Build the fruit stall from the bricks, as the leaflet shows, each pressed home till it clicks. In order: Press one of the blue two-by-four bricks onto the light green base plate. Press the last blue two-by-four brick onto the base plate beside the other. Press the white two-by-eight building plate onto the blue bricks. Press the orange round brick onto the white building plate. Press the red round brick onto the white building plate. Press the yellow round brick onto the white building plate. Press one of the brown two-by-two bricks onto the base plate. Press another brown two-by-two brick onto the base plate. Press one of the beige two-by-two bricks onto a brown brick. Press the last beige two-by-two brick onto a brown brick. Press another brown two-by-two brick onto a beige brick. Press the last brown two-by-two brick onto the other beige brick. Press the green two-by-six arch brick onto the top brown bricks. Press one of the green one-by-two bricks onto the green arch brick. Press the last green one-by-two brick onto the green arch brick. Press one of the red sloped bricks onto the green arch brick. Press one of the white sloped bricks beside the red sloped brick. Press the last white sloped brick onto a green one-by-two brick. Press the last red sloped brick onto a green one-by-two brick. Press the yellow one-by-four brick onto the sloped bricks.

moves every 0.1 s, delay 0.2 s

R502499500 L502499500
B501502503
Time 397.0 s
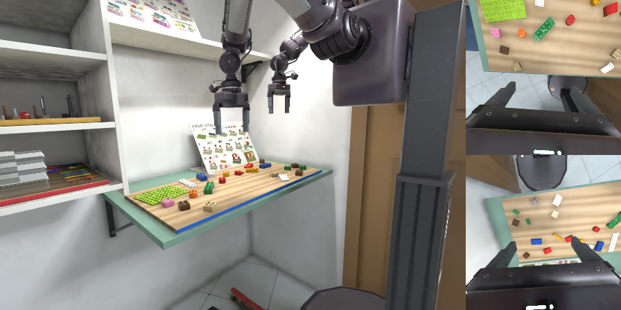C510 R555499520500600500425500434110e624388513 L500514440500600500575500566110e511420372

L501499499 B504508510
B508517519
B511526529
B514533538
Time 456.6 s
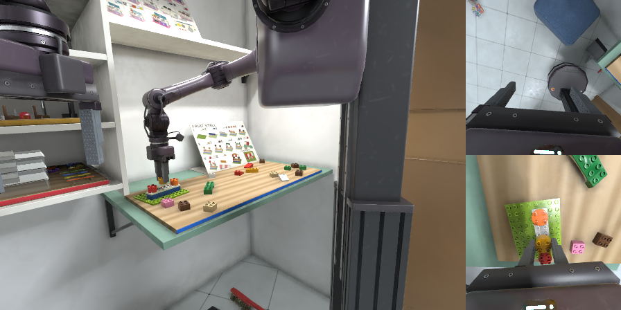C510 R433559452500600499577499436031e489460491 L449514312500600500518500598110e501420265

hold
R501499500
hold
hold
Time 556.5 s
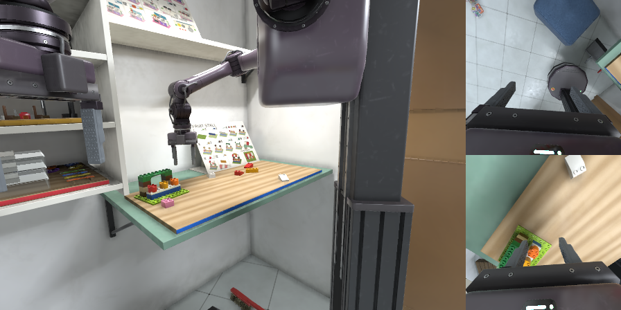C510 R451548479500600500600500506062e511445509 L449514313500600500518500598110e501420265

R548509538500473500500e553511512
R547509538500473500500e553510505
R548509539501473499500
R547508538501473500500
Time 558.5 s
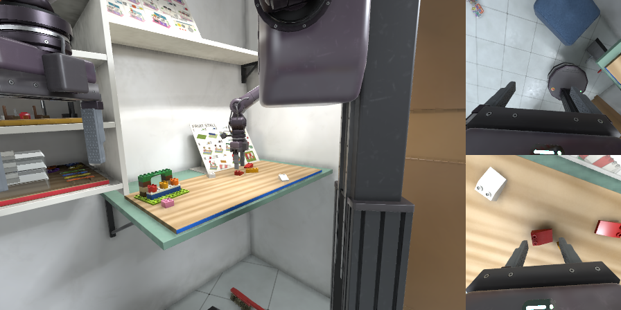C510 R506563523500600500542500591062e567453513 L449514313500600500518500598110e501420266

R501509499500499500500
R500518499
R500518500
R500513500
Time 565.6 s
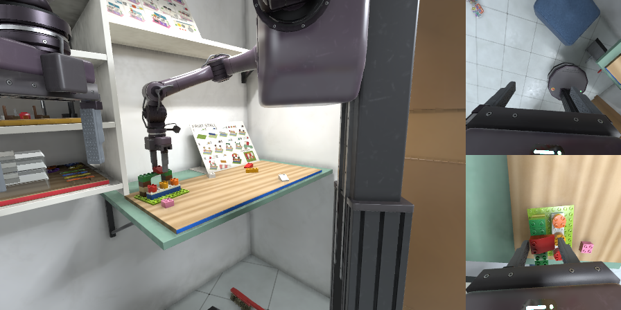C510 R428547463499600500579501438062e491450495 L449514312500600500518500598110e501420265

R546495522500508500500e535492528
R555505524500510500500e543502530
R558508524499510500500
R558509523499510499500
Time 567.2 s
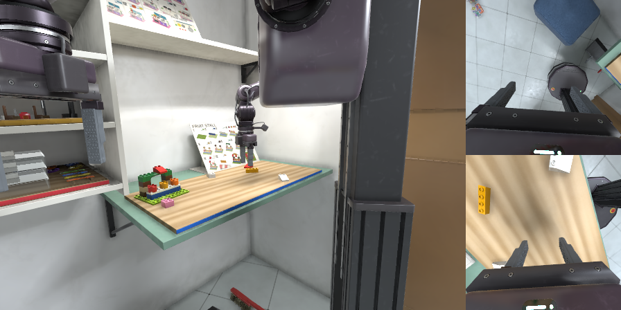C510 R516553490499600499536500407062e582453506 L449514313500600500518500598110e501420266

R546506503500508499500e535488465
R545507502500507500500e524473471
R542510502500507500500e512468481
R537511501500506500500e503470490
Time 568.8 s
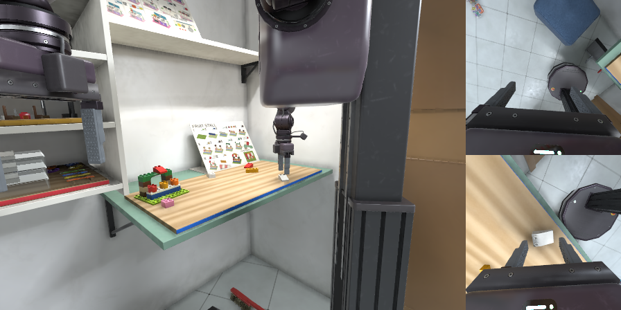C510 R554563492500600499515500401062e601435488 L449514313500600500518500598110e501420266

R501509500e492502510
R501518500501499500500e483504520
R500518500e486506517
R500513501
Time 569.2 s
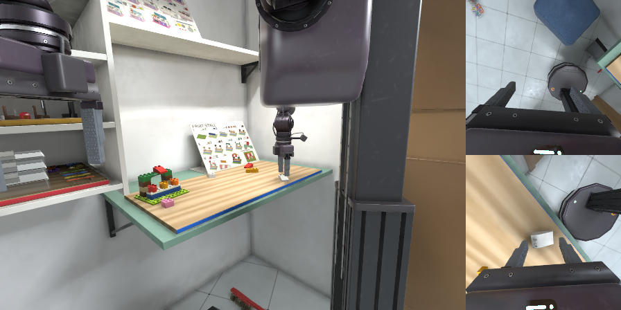C510 R554566492500600500515500401062e599435490 L449514312500600500518500598110e501420266

R501508500
R502503499
hold
hold
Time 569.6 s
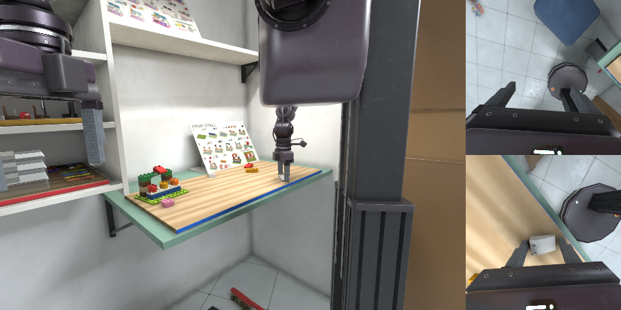C510 R554572492500600500516500401062e595438495 L449514313500600500518500598110e501420266

R500500500500500500460
R500500500500500500460
R501500500500500500460
hold
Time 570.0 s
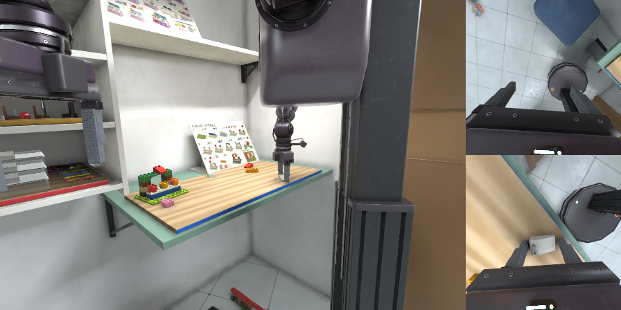C510 R553572492500600500516500401062e595438495 L449514313500600500518500598110e500420266

R501500499500500500460
R501500499500500500490
R501500499500500500490
R501500500500500500490
R501501500
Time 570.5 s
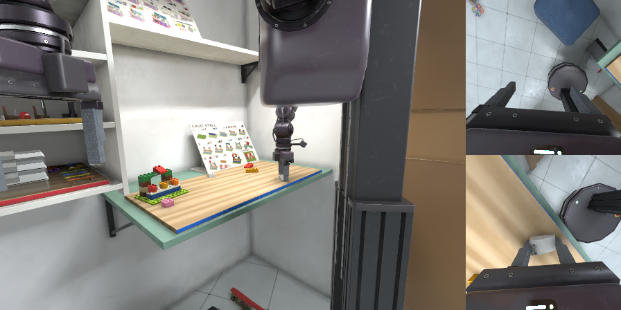C510 R554572492500600500516500401047e595438495 L449514313500600500518500598110e501420266

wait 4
R500491500
R498481500
R491474499500499500500
R481471498500497501500
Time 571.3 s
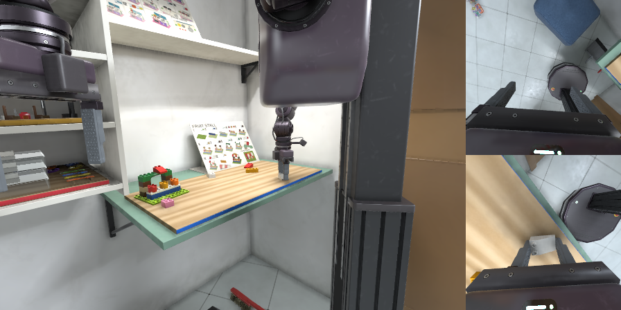C510 R553569492500600500516500401047e595437495 L449514313500600500518500598110e500420266

R471477497500495500500e495501505
R464486497500494500500e486512516
R459491497500494500500e479516523
R459493496500494500500e474518525
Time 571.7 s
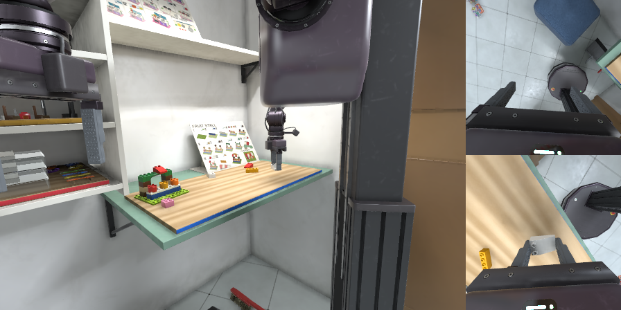C510 R543558491500600500521500402047e596434493 L449514312500600500518500598110e500420266

R459494495500494500500e470518525
R458493494500493500500e466518524
R457493492500493500500
R456493492500493500500
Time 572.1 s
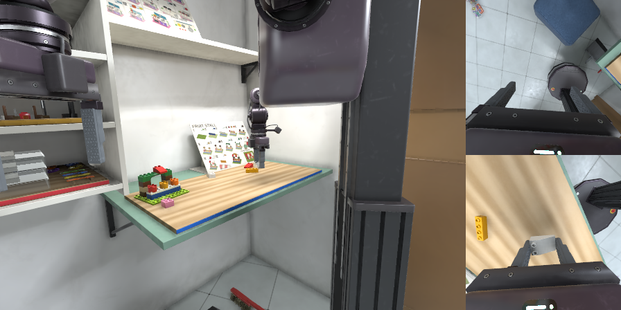C510 R522555489500600500532500405047e581443506 L449514313500600500518500598110e501420266

R455492491500493500500
R453492490500492500500
R451492488500492500500
R448491486500492501500
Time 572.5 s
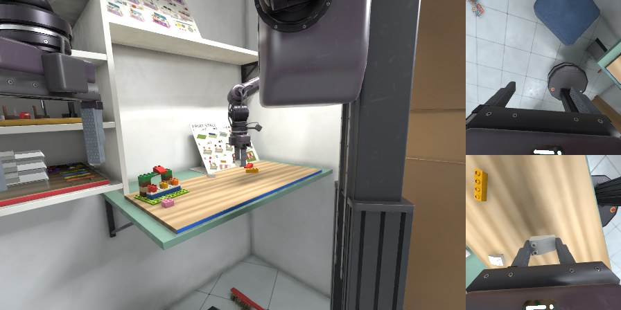C510 R504552486500600500541500409047e566449513 L449514313500600500518500598110e501420266

R447491484500491501500e442509502
R447491483500491500500
R447490482501491500500
R447491480500491500500
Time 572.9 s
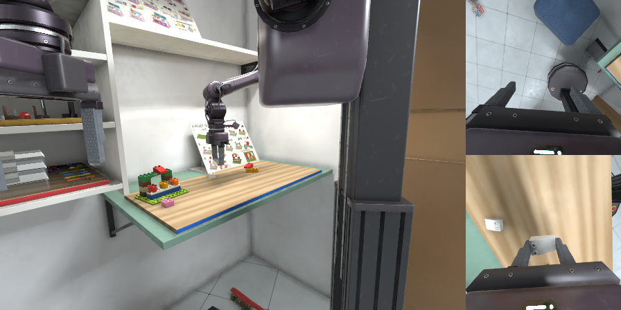C510 R477548479500600500554500416047e536455516 L449514313500600500518500598110e501420266

R447491479500491501500e443492483
R448490478500491501500e443482478
R449489478500491501500e446477472 Le498499501
R449490476500491500500e449478468
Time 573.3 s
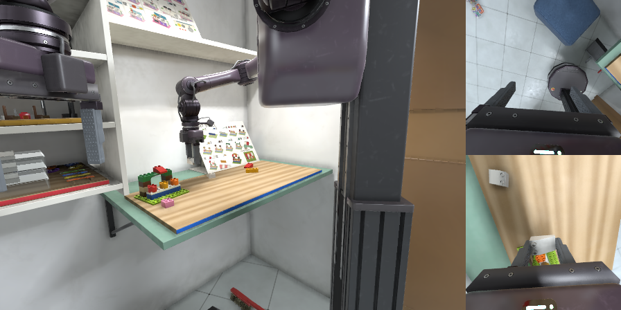C510 R453544470500600500565500424047e511452509 L449514313500600500518500598110e501420266

R449491476500491500500e453486464
R452493476500491500500
R462502479500493501500
R473511484500495501500
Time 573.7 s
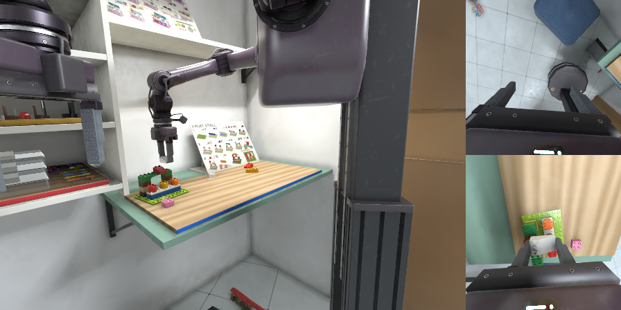C510 R430540460501600500575499434047e490445493 L449514312500600500518500598110e501420265

R487518492
R497519499
R502512502
hold
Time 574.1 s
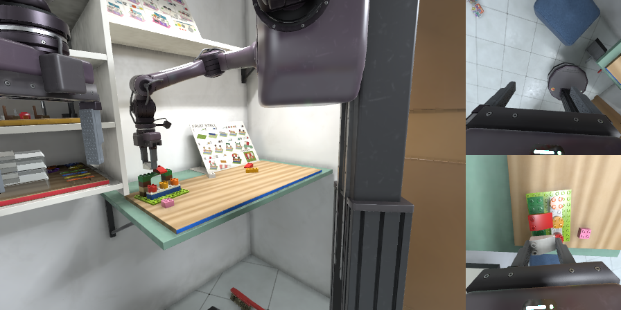C510 R422546455501600500578500438047e483448486 L449514312500600500518500598110e501420265

hold
hold
hold
hold
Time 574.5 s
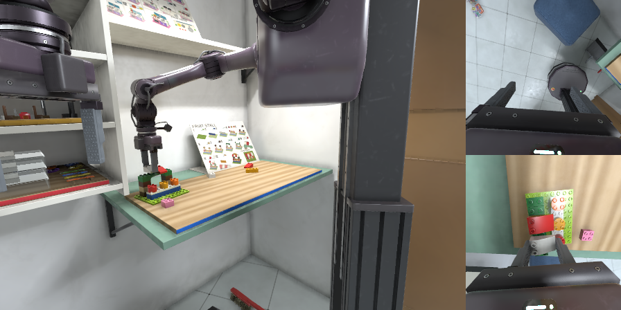C510 R422548455500600500578500438047e483450486 L449514312500600500518500598110e501420265

R502500502
hold
R502499501
hold
hold
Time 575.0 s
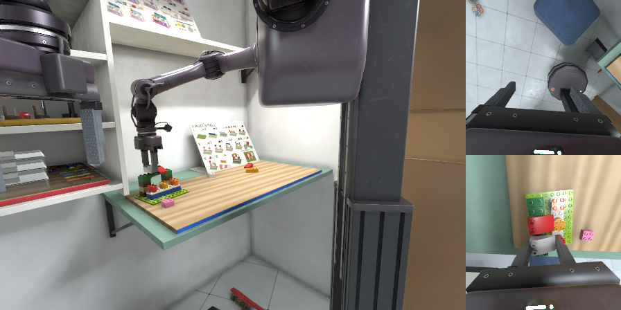C510 R422548455500600500578500438047e483450486 L449514312500600500518500598110e501420265

hold
R503502503500499500500
R505504505
R504504505
R502504503
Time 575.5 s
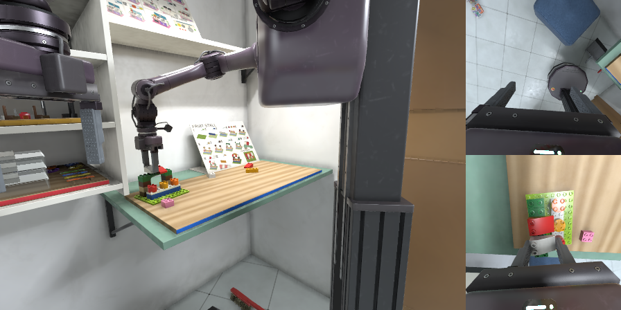C510 R423549456500600500579500438047e484451487 L449514312500600500518500598110e501420265

R501507501
R502509500
R502509500
R502507501500499500500
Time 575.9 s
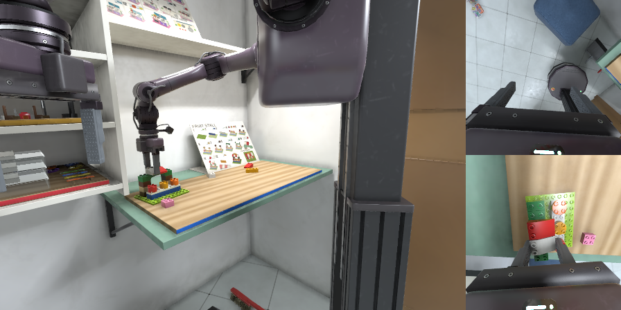C510 R423551457500600500579500438047e484452486 L449514312500600500518500598110e501420265

hold
hold
R502503501
R502500501500500500510
hold
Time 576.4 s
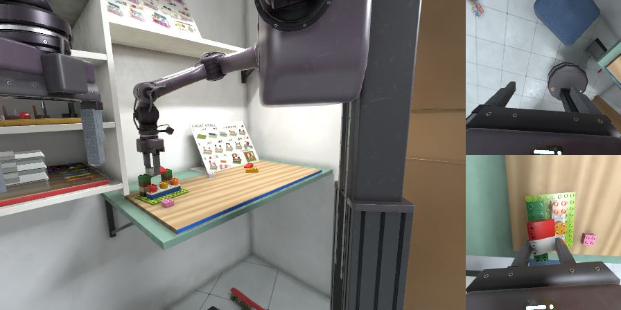C510 R423551457500600500579500439047e484452486 L449514312500600500518500598110e501420266

hold
R502499500
R501496500
R501484500
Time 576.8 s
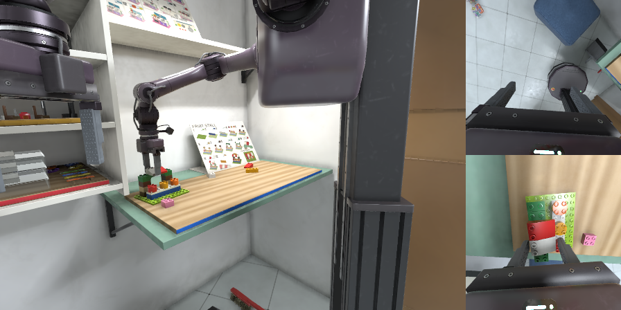C510 R423551457500600500579500438057e484452487 L449514312500600500518500598110e501420265

R503474503500500500505
R512475514500503500500e511486513
R523484527500507500500e520489522
R531498538499509500500
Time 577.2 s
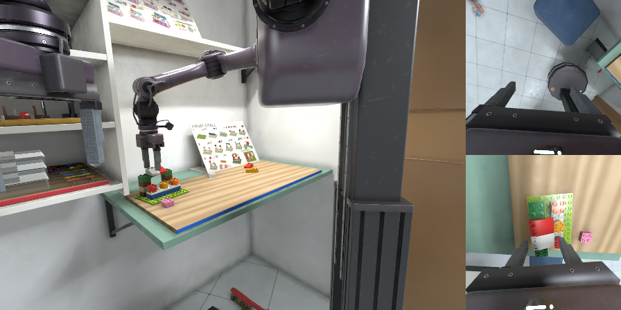C510 R424544458500600500578500438062e487447490 L449514312500600500518500598110e501420265

R536510545499510500500
R539515548500511500500
R539516547500512500500
R538516546500512500500e538505520
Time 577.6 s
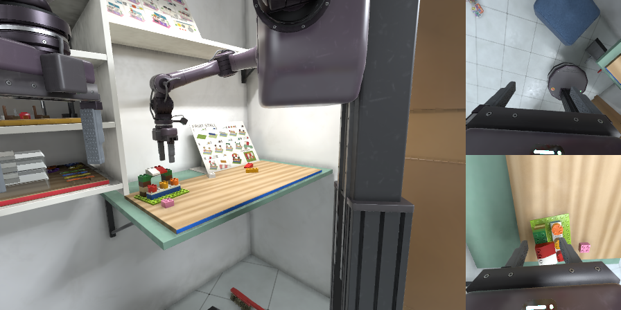C510 R435543472500600500570500429062e499447501 L449514312500600500518500598110e501420265

R537516545500511500500e536503516
R537515545500511500500
R538516546500511500500
R536517543500511500500
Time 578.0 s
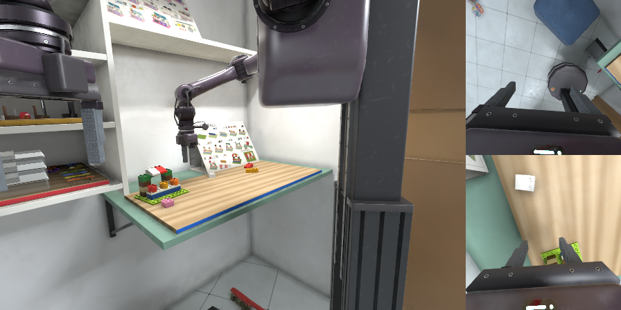C510 R454552496500600500554500416062e522450513 L449514313500600500518500598110e501420265

R532518538500510499500
R522518526500506500500
R512517514500503500500
R505510505
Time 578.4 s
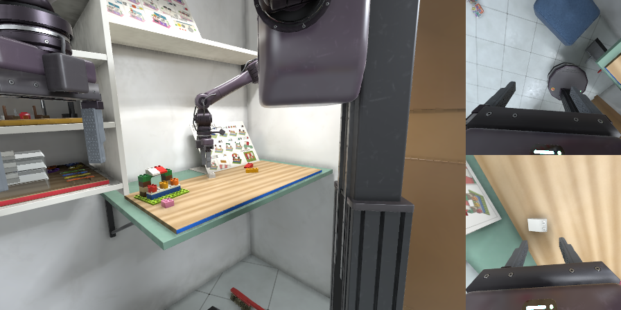C510 R468558512500600500542500409062e532452516 L449514313500600500518500598110e501420265

R501503500
hold
hold
hold
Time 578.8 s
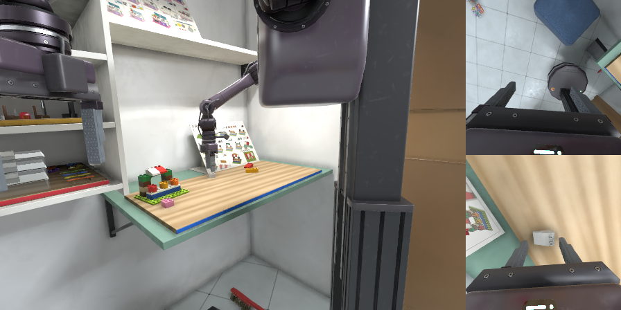C510 R471564516500600499539499408062e533453516 L449514313500600500518500598110e501420266

hold
R500499499
R500498498
hold
hold
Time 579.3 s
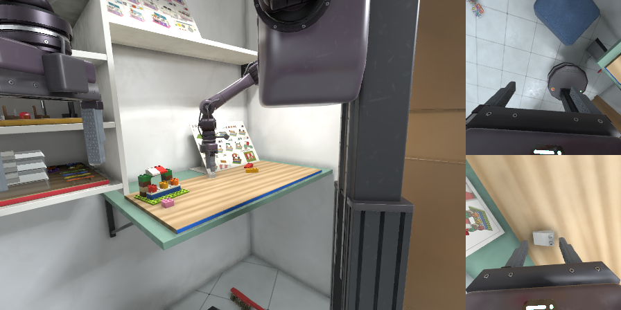C510 R471563516500600499539499408062e533453516 L449514313500600500518500598110e501420266

hold
R501509500500501500500
R501519500501502501500
R501519500
R501513499500500500500
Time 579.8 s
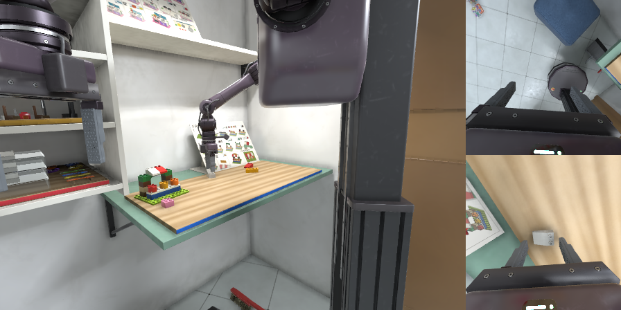C510 R471565516500600499539499408062e533454516 L449514313500600500518500598110e501420266

R501507500
R501502499
R501500499
hold
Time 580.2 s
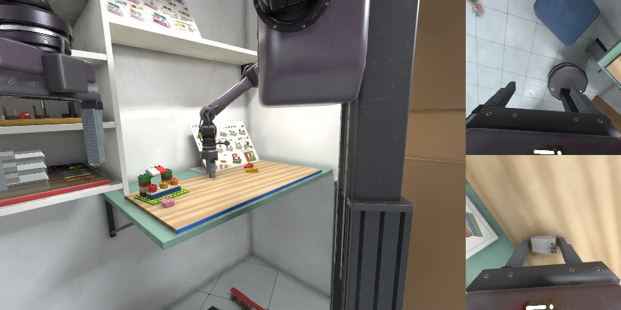C510 R471572516500600500538500407062e530456515 L449514313500600500518500598110e501420266

R501500500500500500460
R501500500500500500460
R501499499500500500460
hold
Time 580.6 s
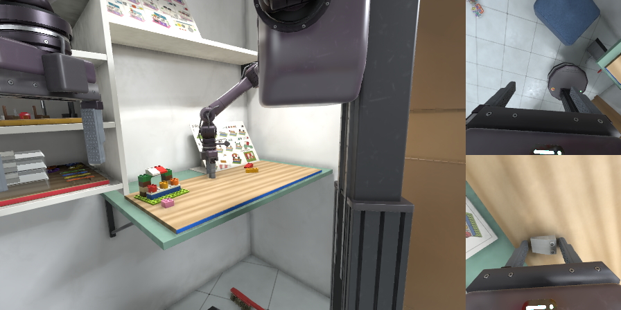C510 R471572516500600500538500407062e530456515 L449514313500600500518500598110e501420266

R500499500500500500460
R500499500500500500490
R501499500500500500490
R501500500500500500490e497497499
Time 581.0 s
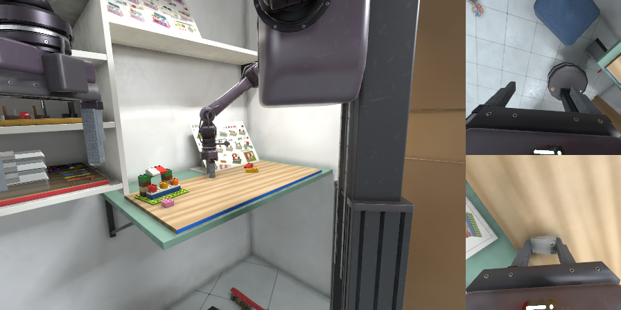C510 R471572516500600500538500407047e529456515 L449514313500600500518500598110e501420266

hold
R501500499
hold
hold
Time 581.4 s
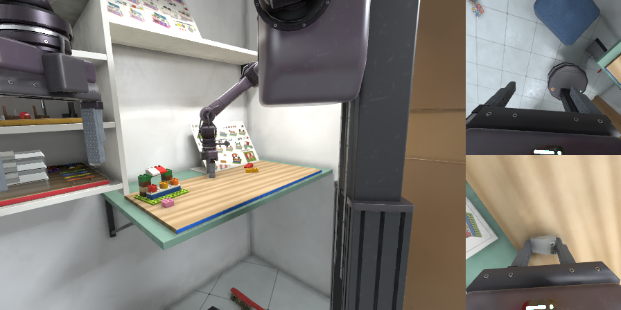C510 R471572516500600500538500407047e529455515 L449514313500600500518500598110e501420266

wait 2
R500487498500497500500
R498473496500493500500
R494469492500482500500
R491472487500470500500
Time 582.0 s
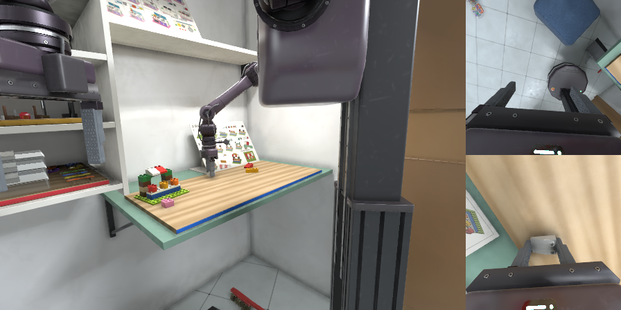C510 R470568515500600500541500409047e530455515 L449514313500600500518500598110e501420266

R489478484500465500500
R487485483500464500500
R487490483500463500500e484492497
R488492483501463500500
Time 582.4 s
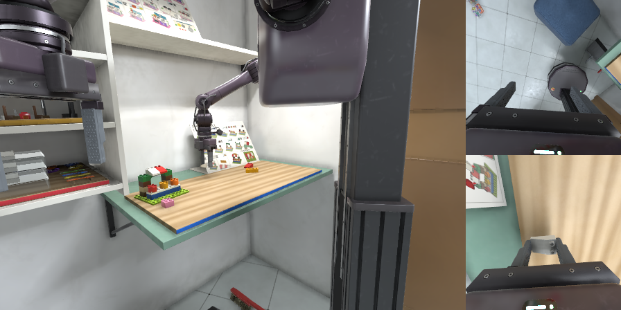C510 R466557510500600500577500436047e531452515 L449514313500600500518500598110e501420266

R488491484501463500500
R489492484500463500500
R489492483499463500500
R488492483500463500500e483494494
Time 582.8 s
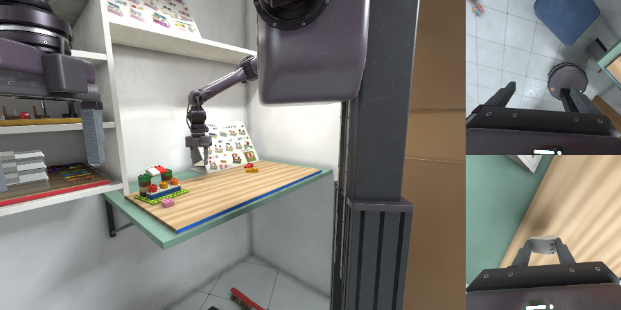C510 R460554503500600501599500488047e525449514 L449514313500600500518500598110e501419266

R487492484500463500500e481491493
R488491484500464500500e481492492
R488491484500464500500e482492492
R489493484500463500500e484496493
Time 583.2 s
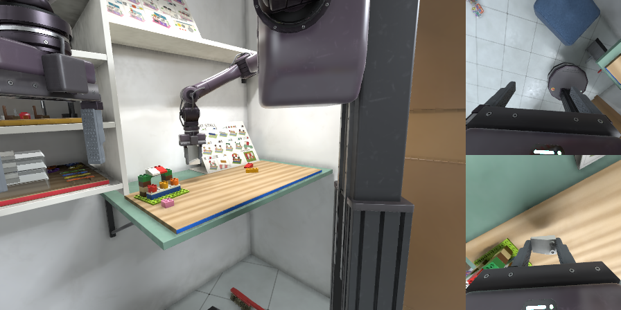C510 R454550495500600500590500544047e518446512 L449514313500600500518500598110e501420265

R488492484500463501500e487499494
R488492484500463501500e486499493
R488492484500463500500e482496490
R488492484500463500500
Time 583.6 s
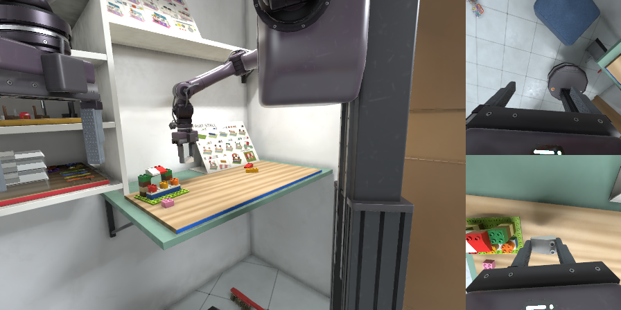C510 R448547487500600500545500589047e511444508 L449514313500600500518500598110e501420265

R488492484500463500500
R489492484500463500500
R489492484500463500500
R488492484500464500500
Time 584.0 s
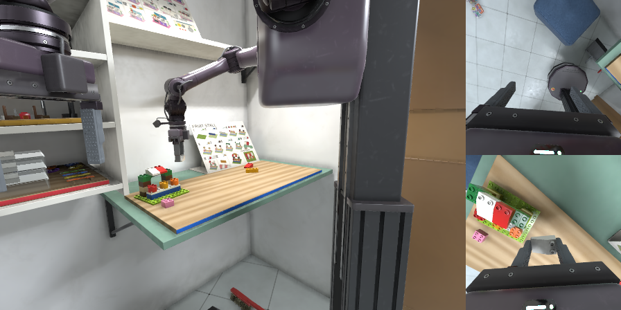C510 R442544481500600500497500600047e505441505 L449514313500600500518500598110e501420265

R488494484500464500500
R489497484500464500500e485498488
R490503487500469501500e486502489
R493509490500476501500e486505489
